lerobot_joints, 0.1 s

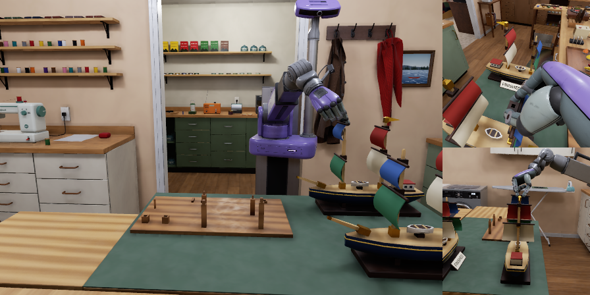R joints -18 109 128 29 -70 13, 663 328 294, -19 54 -82, 96 29 -3, 0, tips 16 34 122, 17 60 122, 7 32 70, -8 29 64, -17 31 56. Torso joints 615. Base. Camera 1688 287 406, -92 -33 -20, -34 94 0
{"j1.pos": -17.6, "j2.pos": 109.0, "j3.pos": 128.0, "j4.pos": 28.8, "j5.pos": -70.3, "j6.pos": 13.1, "grip.pos": 0, "thumb_x.pos": 16.2, "thumb_y.pos": 34.1, "thumb_z.pos": 121.5, "index_x.pos": 17.1, "index_y.pos": 59.8, "index_z.pos": 121.9, "middle_x.pos": 7.0, "middle_y.pos": 32.4, "middle_z.pos": 69.8, "ring_x.pos": -7.8, "ring_y.pos": 28.9, "ring_z.pos": 64.3, "little_x.pos": -16.7, "little_y.pos": 30.7, "little_z.pos": 56.4, "t1.pos": 615.4, "forward.pos": 0.0, "left.pos": 0.0, "turn_left.pos": 0.0}

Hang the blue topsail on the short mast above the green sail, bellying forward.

{"j1.pos": -17.5, "j2.pos": 108.8, "j3.pos": 131.9, "j4.pos": 28.7, "j5.pos": -71.5, "j6.pos": 13.1, "grip.pos": 0, "thumb_x.pos": 18.2, "thumb_y.pos": 49.9, "thumb_z.pos": 115.6, "index_x.pos": 18.4, "index_y.pos": 48.6, "index_z.pos": 118.8, "middle_x.pos": 7.0, "middle_y.pos": 32.5, "middle_z.pos": 69.8, "ring_x.pos": -8.0, "ring_y.pos": 29.1, "ring_z.pos": 62.7, "little_x.pos": -16.2, "little_y.pos": 30.7, "little_z.pos": 57.1, "t1.pos": 615.4, "forward.pos": 0.0, "left.pos": 0.0, "turn_left.pos": 0.0}
